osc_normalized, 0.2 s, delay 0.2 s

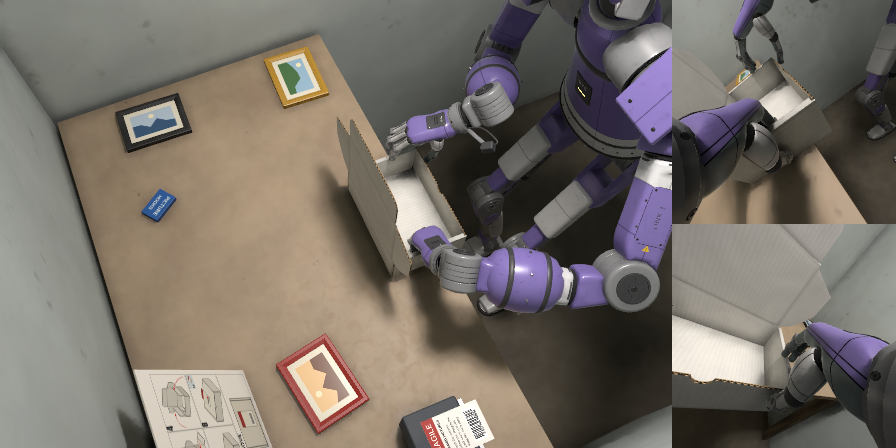R 374 -85 884, 23 -9 -97, 90 -37 24, 67, tips 15 6 124, 21 88 125, 4 88 126, -12 89 122. L 431 131 828, 0 -4 -100, 7 100 -4, 5, tips 15 -37 122, 19 -57 124, 4 -57 122, -12 -57 120. Base. Camera 835 549 2092, -18 -41 -90, -91 41 0

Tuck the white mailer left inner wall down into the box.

[0.000, 0.000, 0.000, 0.000, 0.000, 0.000, -0.38, 0.000, 0.000, 0.000, 0.000, 0.000, 0.000, -0.001, 0.000, -0.007, 0.000, 0.000, 0.000, 0.002, 0.003, 0.057, 0.007, 0.001, 0.006, 0.71, 0.000, 0.036, -0.001, 0.000, -0.033, 0.001, 0.000, -0.032, 0.004, 0.000, -0.027, 0.003, 0.000, 0.000, 0.000]
